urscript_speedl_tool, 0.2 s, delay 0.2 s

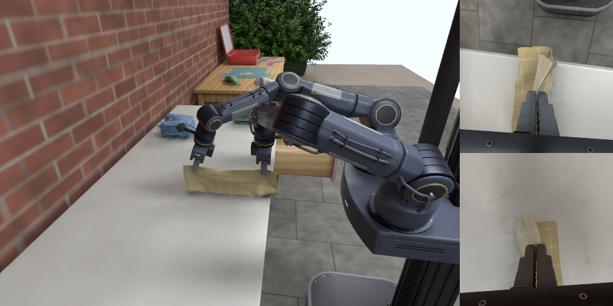R -141 544 957, -30 93 22, 16 -18 97, 2. L 107 544 915, 3 98 18, -16 18 -97, 2. Base. Camera 1457, -1 46 89, 100 3 0

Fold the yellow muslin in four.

speedl(in_tool([-0.020, -0.088, 0.044, -0.17, 0.08, -0.08]), a=5) # right
rq_move(248) # right
speedl(in_tool([-0.001, 0.085, 0.048, 0.19, -0.03, 0.00]), a=5) # left
rq_move(248) # left
set_base([0.000, 0.000, 0.00])
